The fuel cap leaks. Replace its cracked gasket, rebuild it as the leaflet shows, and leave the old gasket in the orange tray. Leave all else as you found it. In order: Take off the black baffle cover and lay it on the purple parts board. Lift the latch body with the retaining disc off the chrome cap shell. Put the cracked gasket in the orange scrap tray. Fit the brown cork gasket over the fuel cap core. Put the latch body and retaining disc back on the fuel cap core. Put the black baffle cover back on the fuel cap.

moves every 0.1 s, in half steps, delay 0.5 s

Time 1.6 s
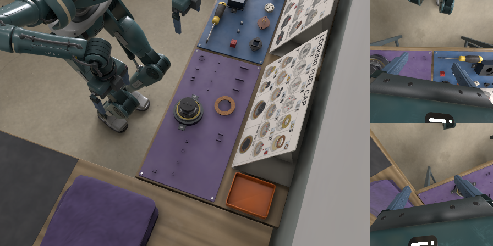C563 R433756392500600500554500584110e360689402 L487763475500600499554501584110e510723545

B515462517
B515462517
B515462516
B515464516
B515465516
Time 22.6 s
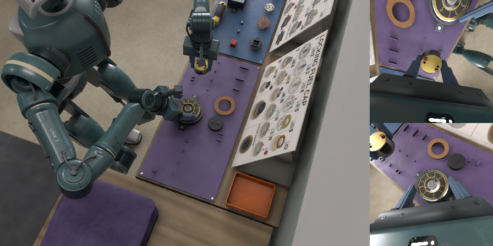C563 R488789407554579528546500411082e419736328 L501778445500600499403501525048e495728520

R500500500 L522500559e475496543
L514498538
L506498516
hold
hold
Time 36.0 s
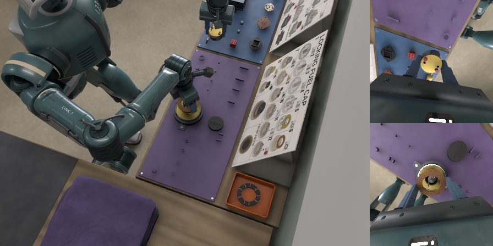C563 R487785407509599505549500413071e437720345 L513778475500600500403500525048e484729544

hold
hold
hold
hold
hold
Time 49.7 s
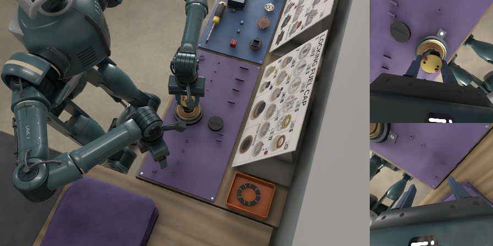C563 R463777358500600500549500413081e399720320 L487783407500600500401500512048e495728482

hold
L501500502
hold
L499504502
L500508500
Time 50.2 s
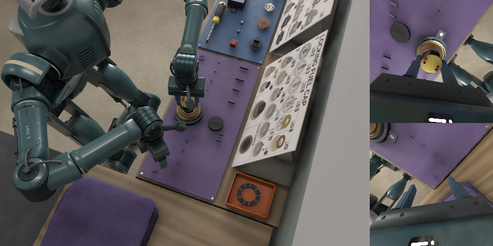C563 R463777358500600500549500413081e399720320 L487783406500600500401500512048e495729481

hold
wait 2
L500504500
L500498500
L500494500
L500490500
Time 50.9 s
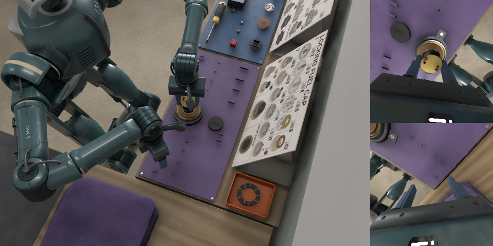C563 R463777358500600500549500413081e399720320 L487783407500600500401500512048e495729482

hold
hold
hold
hold
hold
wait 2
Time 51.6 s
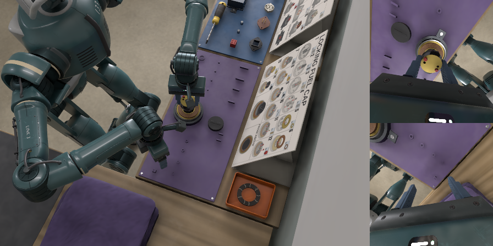C563 R463777358500600500549500413081e399720320 L487782407500600500401500512048e495728482

L498498499500514500500
L498498499500526500500
L500498500500520500500
hold
hold
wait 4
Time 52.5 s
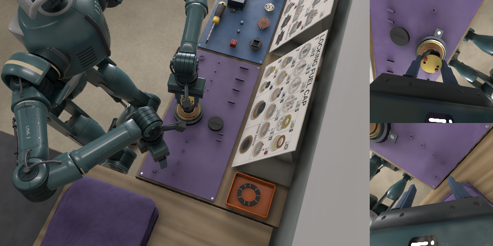C563 R463777358500600500549500413081e399720320 L487782407500600500403500525048e495728481

L499502502
L499506502
L499510502
L500510500
L498506499
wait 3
L500508500
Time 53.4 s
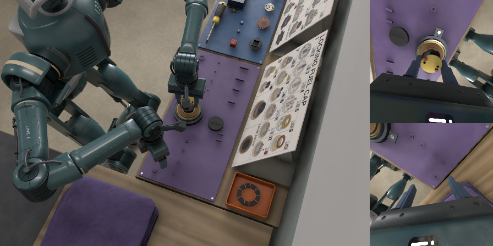C563 R463777358500600500549500413081e399720320 L487784407500600500403500525048e495729482

L500518500
L500520500
L500518500
L500514500
L500512500
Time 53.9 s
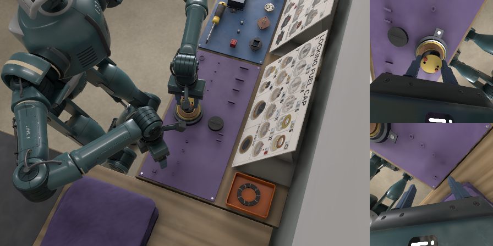C563 R463777358500600500549500413081e399720320 L487785407500600500403500525048e495730482

L500506500
hold
hold
hold
L500500500500500500514
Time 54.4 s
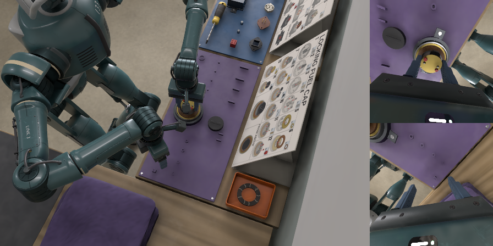C563 R463777358500600500549500413081e399720320 L487790407500600500403500525048e495732482

hold
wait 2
L500498500
L500490500
L500478500500500500507
L505462497
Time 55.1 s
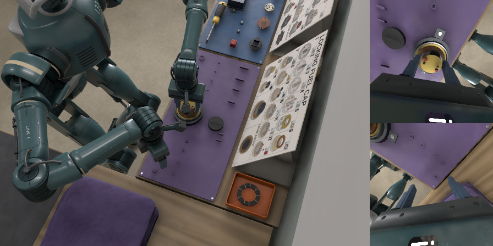C563 R463777358500600500549500413081e399720320 L487790407500600500403500525062e495732482

L517456493
L542470477
L567490464
L580500457
L579506459
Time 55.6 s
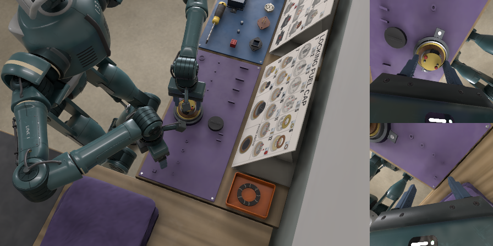C563 R463777358500600500549500413081e399720320 L488784406500600500403500525069e495730482

L562524468
L542542479
L522552490
L507550496
L502538499
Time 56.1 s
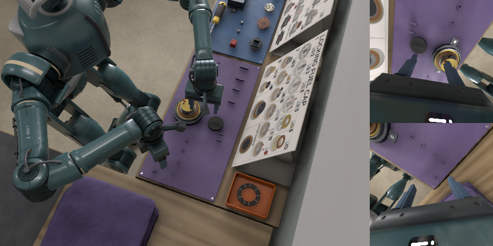C563 R463777358500600500549500413081e399720320 L504782398499600500403499525069e492729472

L500522500
L498510499
hold
hold
hold
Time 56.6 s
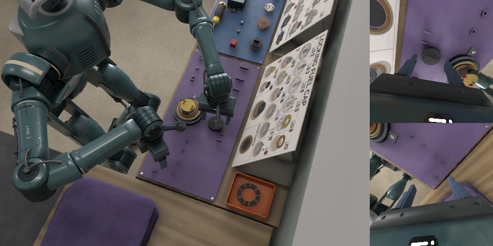C563 R463777358500600500549500413081e399720320 L510793395500600500403500525069e489735467

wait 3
L502506501500500500495
L502512501
L502516501
L500514500
L500514500
L500512500
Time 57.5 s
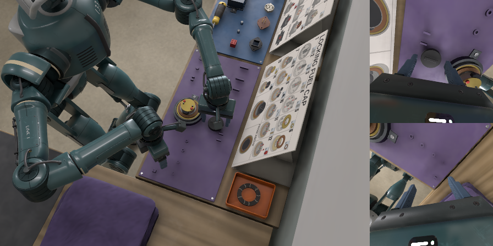C563 R463777358500600500549500413081e399720320 L510795395500600500403500525068e489736467

L500508500
hold
hold
L500502500500500500460
L500502500500500500460
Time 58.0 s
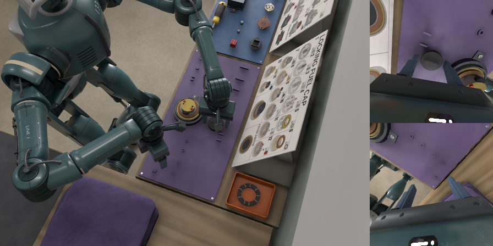C563 R463777358500600500549500413081e399720320 L510798395500600500403500525064e489738467

L500502500500500500460
L500502500500500500460
L500502500500500500490
L500502500500500500490
L500502500500500500490
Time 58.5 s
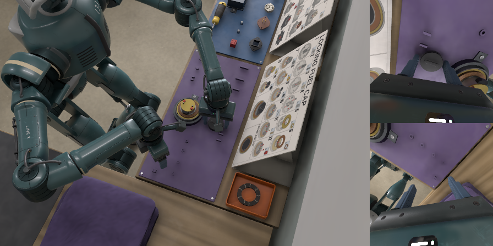C563 R463777358500600500549500413081e399720320 L510799395500600500403500525053e489738467

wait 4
L500488500
L501472498
L501446498
L495428503
L473428515
L445444529502498501500
L423470540
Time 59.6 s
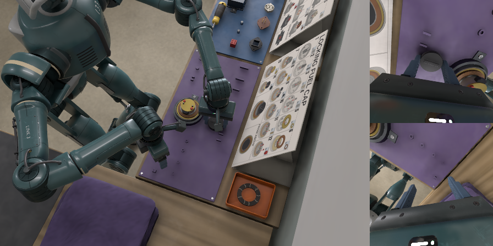C563 R463777358500600500549500413081e399720320 L510796395500600500403500525053e489736467

L413490545
L425502540499498502500
L445506529
L468512515
L488516505
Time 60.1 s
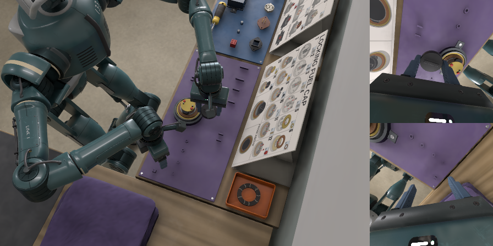C563 R463777358500600500549500413081e399720320 L500781400501600500403501524053e493728475

L498512501
hold
hold
hold
hold
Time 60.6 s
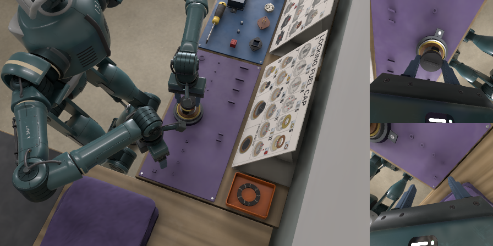C563 R463777358500600500549500413081e399720320 L487783407500600500403500523053e495729482

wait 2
L500504500
L500508500
L499510502
L499510502
L500510500
L501510498
hold
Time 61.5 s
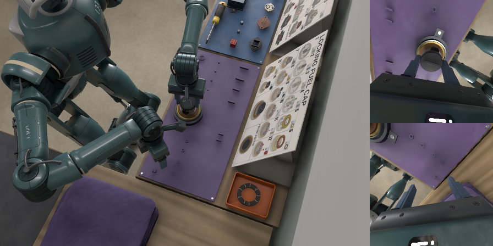C563 R463777358500600500549500413081e399720320 L487784407500600500403500523053e495730482

hold
hold
L500508500
L500516500
L500522500
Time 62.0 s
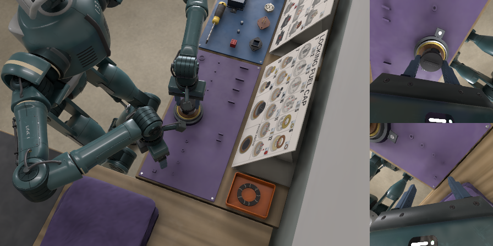C563 R463777358500600500549500413081e399720320 L487786407500600500403500523053e495731482

L500528500
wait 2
L500522500502500501500
L500516500
L500508500
L500500500
L501494498
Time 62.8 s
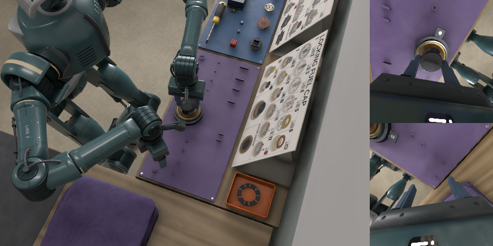C563 R463777359500600500549500413081e399720320 L487787407500600499403500523053e495731482

L501490498
L498488499
hold
L500494500
hold
hold
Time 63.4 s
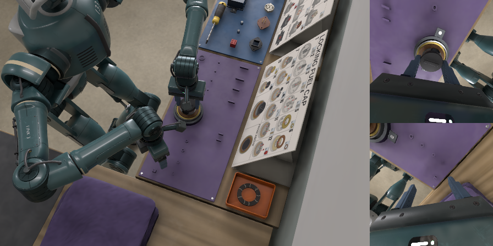C563 R463777358500600500549500413081e399720320 L487786407500600500403500523053e495731482

L500502500
L500506500
hold
L500498500500500500515
hold
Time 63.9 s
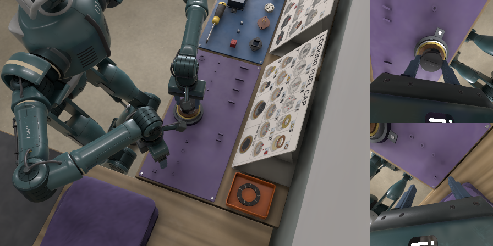C563 R464777358500600500549500413081e399720320 L487785407500600500403500523053e495730482

hold
hold
L500500500
L500490500
L499478502
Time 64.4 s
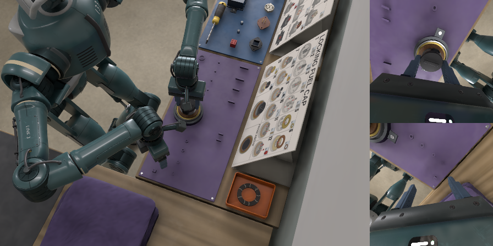C563 R463777358500600500549500413081e399720320 L487786407500600500403500523065e495731482

L502460507
L506446516
L516454543
L527470571
L533480585
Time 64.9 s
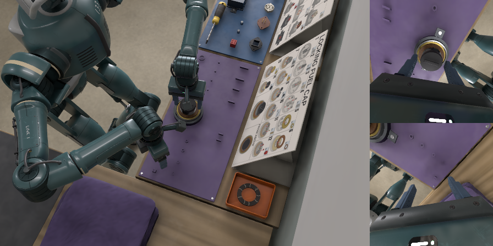C563 R463777358500600500549500413081e399720320 L487785407500600500403500523068e495729482

L533482585
L529486578
L524488568
L517492547
L510496528
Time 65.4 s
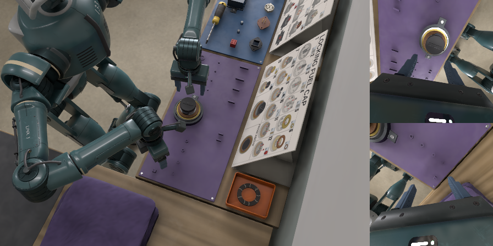C563 R463777358500600500549500413081e399720320 L491774419500600500403500523068e497725496

L507498512
hold
L500500500
hold
hold
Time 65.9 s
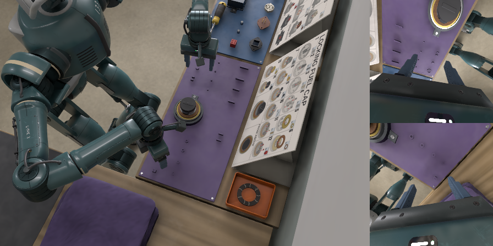C563 R463777358500600500549500413081e399720320 L498770437500600500403500523068e496724511

hold
hold
hold
hold
hold
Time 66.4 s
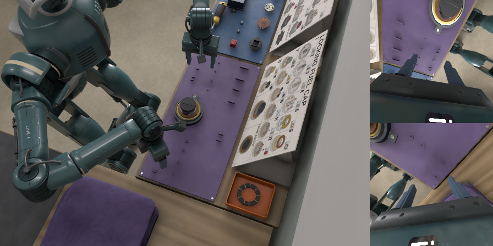C563 R463777358500600500549500413081e399720320 L498770437500600500403500523068e496724512

hold
hold
hold
hold
hold
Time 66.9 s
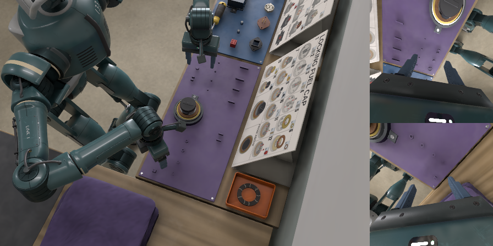C563 R463777358500600500549500413081e399720320 L498770437500600500403500523068e496724512

done
